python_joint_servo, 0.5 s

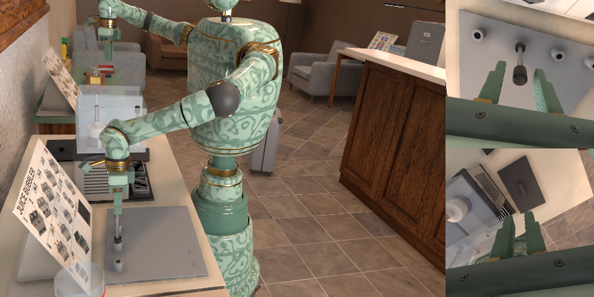R joints 111 79 -87 119 -126 132 -152, 363 -378 432, 0 0 -100, -57 -82 0, 15. L joints 87 41 -109 75 111 -76 41, 531 305 157, 0 1 -100, -26 -97 -1, 37. Torso joints 377. Base. Camera 815 1262 762, -50 -78 -38, -86 50 10
right.servo_j([1.934, 1.378, -1.515, 2.081, -2.205, 2.303, -2.653])
right.gripper.move(0.015)
left.servo_j([1.515, 0.724, -1.910, 1.310, 1.940, -1.326, 0.720])
left.gripper.move(0.037)
torso.move(0.377)
base.move(0.000, 0.000, 0.000)

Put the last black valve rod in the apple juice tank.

left.servo_j([1.511, 0.724, -1.910, 1.310, 1.936, -1.322, 0.720])
left.gripper.move(0.000)
